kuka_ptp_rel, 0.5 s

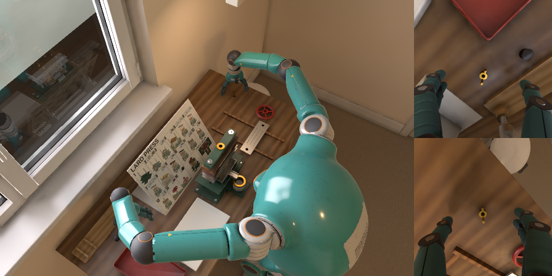R joints 90 72 -88 53 -76 70 -46, 571 -514 46, -3 -4 -100, -70 -71 5, 112, tips 0 -65 149, 12 64 150, -12 64 150. L joints 105 68 -104 81 -76 60 76, 565 319 48, -1 -2 -100, 71 70 -2, 126, tips 0 76 145, 12 -74 147, -12 -74 147. Torso joints 407. Base. Camera -7 602 1511, 31 -45 -84, -84 -55 -1

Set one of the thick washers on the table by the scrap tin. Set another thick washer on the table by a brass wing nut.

R: PTP_REL {A1 1.72, A2 3.58, A3 -0.47, A4 8.36, A5 -1.41, A6 0.19, A7 7.03}
R: GRIP(120.2)
R: SET_thumb({thumb_x 0.0, thumb_y 6.6, thumb_z -0.2})
R: SET_index({index_x 0.0, index_y -7.4, index_z -0.3})
R: SET_middle({middle_x 0.0, middle_y -7.8, middle_z -0.2})
L: PTP_REL {A1 2.50, A2 1.77, A3 0.42, A4 3.99, A5 -0.54, A6 1.99, A7 0.53}
L: GRIP(119.6)
L: SET_thumb({thumb_x 0.0, thumb_y -9.0, thumb_z 1.1})
L: SET_index({index_x 0.0, index_y 8.4, index_z 0.2})
L: SET_middle({middle_x 0.0, middle_y 8.3, middle_z 0.4})
